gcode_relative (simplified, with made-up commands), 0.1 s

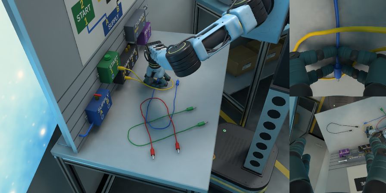R 279 -60 610, 0 0 -100, 0 100 0, 112, tips 19 -66 131, 19 66 131, -19 66 131, -19 -66 131. L 421 280 -8, 2 -5 -100, 97 25 0, 0, tips 18 6 108, 19 -8 108, -19 -14 109, -19 14 109. Base. Camera -96 1108 835, 43 -59 -68, -85 -53 -7

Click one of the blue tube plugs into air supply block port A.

T2 M100 (thumb) 0.1 -5.1 -6.1
T2 M100 (index) 0.0 7.6 -10.2
T2 M100 (middle) 0.0 6.6 -11.3
T2 M100 (ring) 0.0 -6.6 -11.3
